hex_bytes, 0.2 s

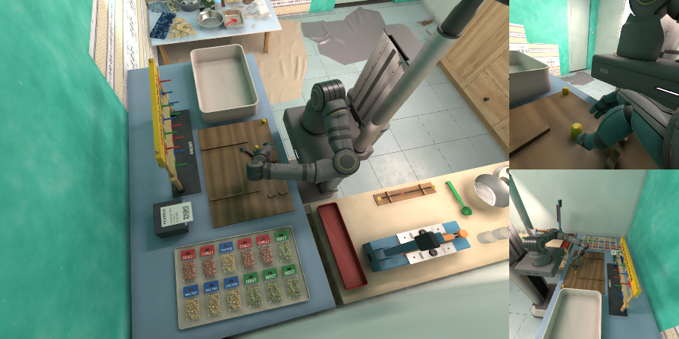R 54 944 566, -30 77 57, 84 -7 54, 40, tips 13 13 104, 18 65 105, 3 65 106. Base. Camera 1001, 3 90 44, 100 -3 0

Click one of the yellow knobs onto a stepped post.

80280581A8008008008497FE8128008007F38008007F37FA800800800
